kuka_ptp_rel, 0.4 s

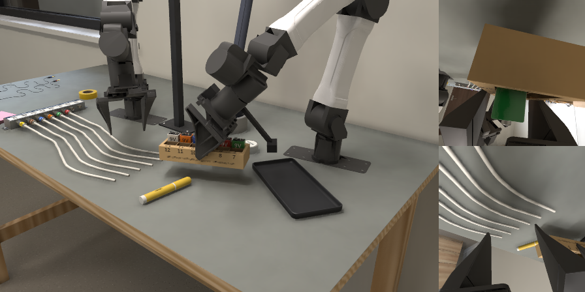R joints 37 -7 123 41 85 -13, 289 -120 73, 26 31 -91, -77 63 0, 75. L joints 30 -16 139 20 60 -36, 285 97 65, 20 -69 -70, 97 26 2, 62. Camera 972 535 429, -79 -46 -40, -51 86 0

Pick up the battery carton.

R: PTP_REL {A1 -2.47, A2 -1.24, A3 5.02, A4 -8.79, A5 -16.68, A6 -21.96}
L: PTP_REL {A1 1.08, A2 5.16, A3 0.69, A4 -2.65, A5 -3.38, A6 -6.30}
L: GRIP(52.2)
